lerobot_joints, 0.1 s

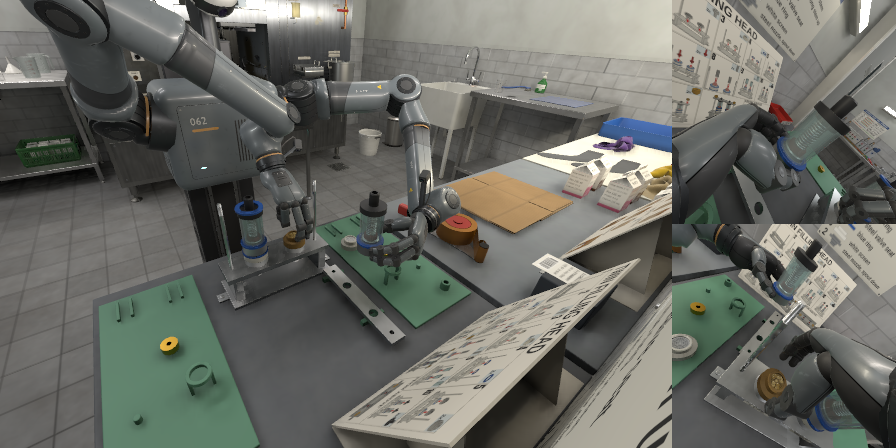R joints 131 35 -103 125 -100 65 -60, 354 52 133, 1 0 -100, 100 1 1, 63, tips 17 7 124, 27 87 125, 6 87 125, -13 40 66. L joints 75 81 -111 100 28 51 126, 527 145 156, -41 -89 -21, -91 42 1, 46, tips 16 -14 123, 26 -77 125, 6 -76 124, -14 -43 56. Torso joints 586. Base. Camera 891 -209 527, -68 49 -55, 56 83 4
{"right_j1.pos": 131.3, "right_j2.pos": 34.8, "right_j3.pos": -103.2, "right_j4.pos": 125.5, "right_j5.pos": -100.2, "right_j6.pos": 65.4, "right_j7.pos": -59.9, "right_grip.pos": 66, "right_thumb_x.pos": 16.9, "right_thumb_y.pos": 7.1, "right_thumb_z.pos": 123.5, "right_index_x.pos": 27.2, "right_index_y.pos": 86.9, "right_index_z.pos": 124.9, "right_middle_x.pos": 5.6, "right_middle_y.pos": 87.0, "right_middle_z.pos": 124.5, "right_ring_x.pos": -13.1, "right_ring_y.pos": 40.1, "right_ring_z.pos": 66.4, "left_j1.pos": 75.1, "left_j2.pos": 80.6, "left_j3.pos": -110.5, "left_j4.pos": 100.2, "left_j5.pos": 28.1, "left_j6.pos": 51.2, "left_j7.pos": 125.8, "left_grip.pos": 48, "left_thumb_x.pos": 16.3, "left_thumb_y.pos": -14.3, "left_thumb_z.pos": 123.4, "left_index_x.pos": 26.3, "left_index_y.pos": -77.3, "left_index_z.pos": 124.8, "left_middle_x.pos": 5.6, "left_middle_y.pos": -76.3, "left_middle_z.pos": 124.4, "left_ring_x.pos": -13.5, "left_ring_y.pos": -42.6, "left_ring_z.pos": 56.3, "t1.pos": 585.8, "forward.pos": 0.0, "left.pos": 0.0, "turn_left.pos": 0.0}

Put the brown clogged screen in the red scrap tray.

{"right_j1.pos": 130.2, "right_j2.pos": 33.2, "right_j3.pos": -104.3, "right_j4.pos": 125.5, "right_j5.pos": -102.5, "right_j6.pos": 65.0, "right_j7.pos": -57.8, "right_grip.pos": 66, "right_thumb_x.pos": 16.9, "right_thumb_y.pos": 8.4, "right_thumb_z.pos": 123.5, "right_index_x.pos": 27.1, "right_index_y.pos": 86.0, "right_index_z.pos": 124.9, "right_middle_x.pos": 5.6, "right_middle_y.pos": 85.5, "right_middle_z.pos": 124.5, "right_ring_x.pos": -13.3, "right_ring_y.pos": 39.8, "right_ring_z.pos": 66.4, "left_j1.pos": 75.1, "left_j2.pos": 80.8, "left_j3.pos": -110.5, "left_j4.pos": 100.4, "left_j5.pos": 28.1, "left_j6.pos": 51.2, "left_j7.pos": 125.9, "left_grip.pos": 32, "left_thumb_x.pos": 20.5, "left_thumb_y.pos": -33.3, "left_thumb_z.pos": 120.4, "left_index_x.pos": 25.4, "left_index_y.pos": -66.5, "left_index_z.pos": 122.5, "left_middle_x.pos": 5.6, "left_middle_y.pos": -68.1, "left_middle_z.pos": 122.3, "left_ring_x.pos": -13.3, "left_ring_y.pos": -41.9, "left_ring_z.pos": 56.8, "t1.pos": 585.9, "forward.pos": 0.0, "left.pos": 0.0, "turn_left.pos": 0.0}
